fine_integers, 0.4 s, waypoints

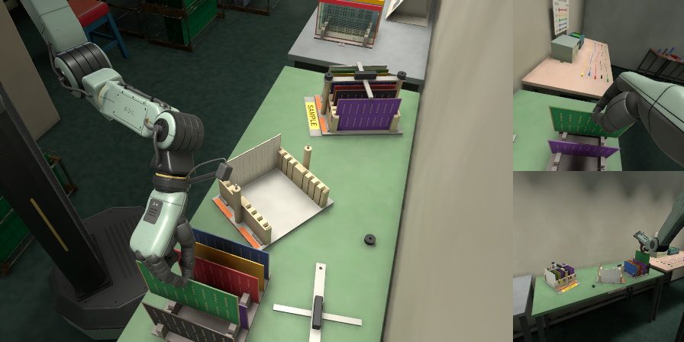R 126 -689 257, 8 -34 -94, -92 -38 5, 0, tips 19 49 146, 23 63 148, 8 54 76, -14 51 68. Base. Camera 64 -1045 901, 36 58 -73, 85 -53 -1
12576,-68875,25747,23966,-15874,3836,0,1922,4939,14626,2264,6277,14776,823,5363,7618,-1357,5066,6787,0,0,0

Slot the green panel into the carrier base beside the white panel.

15542,-66012,32747,24788,-14775,4029,2,2466,8096,13025,2924,3263,13070,819,5305,7674,-1352,4998,6921,-82,0,9
